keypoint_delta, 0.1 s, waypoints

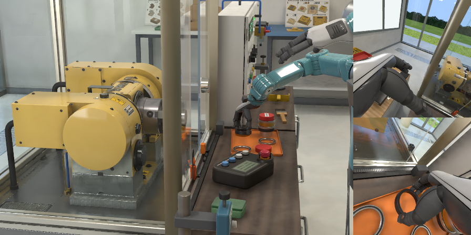R 261 686 2076, -4 99 -12, -44 9 89, 60, tips 15 9 125, 21 84 125, 4 85 125. L 296 230 1292, -40 60 69, 85 -4 52, 96, tips 15 12 123, 21 -106 124, 4 -106 125. Base. Camera 750, 0 29 96, 100 1 0

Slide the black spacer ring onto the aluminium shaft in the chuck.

R499489500478491489503499466t501520498i499485499m501492499 L500500500 B500500500
